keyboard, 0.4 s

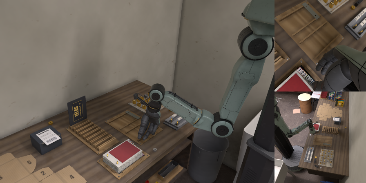R 50 818 1016, -40 79 -47, 36 61 71, 30, tips 19 32 149, 31 81 150, 8 81 150, -13 48 79. Base. Camera 899, 2 48 88, 100 -3 0

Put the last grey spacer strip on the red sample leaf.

> d4 w3 i1 q2 l1 index -1 3 1
